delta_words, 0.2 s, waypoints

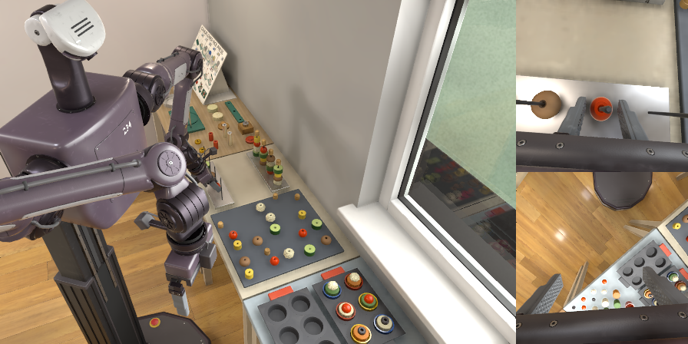R -122 688 478, 0 100 0, 27 0 96, 110. L -170 1132 1251, 46 87 19, 39 -1 -92, 43. Base. Camera 1166, 0 65 76, 100 0 0

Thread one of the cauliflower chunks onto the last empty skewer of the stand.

R right 0 tipaway 0 L left 1 B500500500
